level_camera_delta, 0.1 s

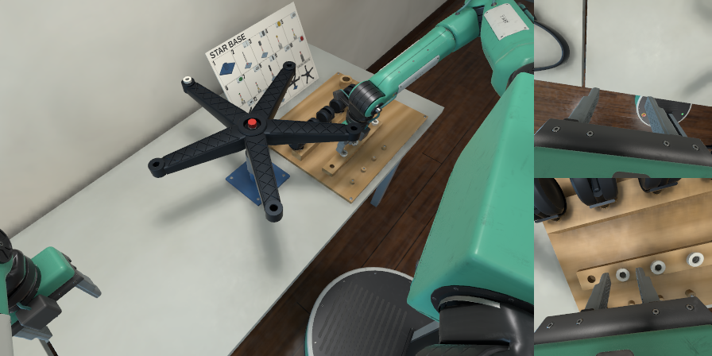R 221 781 671, -10 99 10, 72 0 70, 40. L -320 505 115, 0 100 0, 69 0 73, 72. Base. Camera 843, -3 82 57, 100 3 0

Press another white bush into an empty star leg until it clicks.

R500500500 L500500500 B500500500
